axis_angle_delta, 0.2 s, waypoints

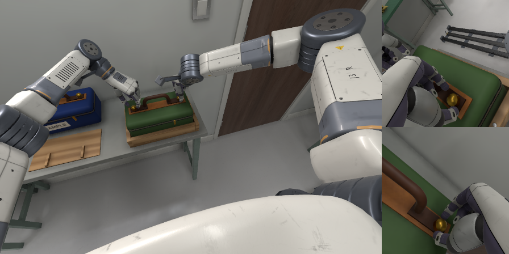R 627 -128 157, 0 0 -100, 100 9 0, 11, tips 15 28 125, 16 65 126, 6 43 74, -10 40 66, -22 39 59. L 627 72 168, 0 -1 -100, 51 86 -1, 18, tips 15 -24 125, 16 -70 125, 6 -43 74, -10 -40 66, -22 -39 60. Base. Camera 120 -23 633, 56 -18 -81, -30 -95 0

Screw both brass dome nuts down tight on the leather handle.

right position: 0.0 0.1 -0.1; rotation: 0.00 0.00 -1.00 22.0; gripper: 0.5; thumb: 0.0 0.5 -0.1; index: 0.0 -0.5 -0.1; middle: 0.0 0.0 -0.1; ring: 0.0 0.0 0.0; little: 0.0 0.0 -0.1
left position: 0.0 0.0 0.0; gripper: 1.8; thumb: 0.0 0.0 0.0; index: 0.0 0.0 0.0; middle: 0.0 0.0 0.0; ring: 0.0 0.0 0.0; little: 0.0 0.0 -0.1
base: 0.0 0.0 0.0
